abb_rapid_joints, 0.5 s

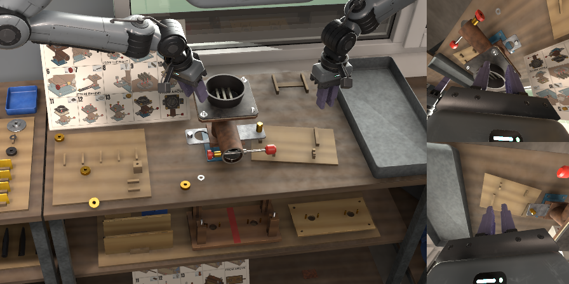R joints 17 68 -94 125 -24 -54 97, 98 -271 998, 0 0 -100, -24 97 0, 18. L joints -1 52 -81 131 0 -58 39, 114 81 1051, 13 -34 -93, 74 66 -13, 36. Torso joints 736. Base. Camera -1114 289 2075, 71 -15 -69, -17 -98 4
T_ROB_R: MoveAbsJ [17.3,68.3,-94.0,125.0,-23.6,-53.9,96.8], vmax, fine, tool0;
T_ROB_R: g_MoveTo 17.7;
T_ROB_L: MoveAbsJ [-1.0,52.5,-80.8,130.7,-0.4,-58.0,38.9], vmax, fine, tool0;
T_ROB_L: g_MoveTo 35.9;
Set_torso [736.1];
Set_base [0.0,0.0,0.0];

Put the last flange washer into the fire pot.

T_ROB_L: MoveAbsJ [-1.5,60.5,-87.0,123.6,3.9,-37.4,17.9], vmax, fine, tool0;
T_ROB_L: g_MoveTo 36.4;
Set_base [-0.2,0.0,0.0];
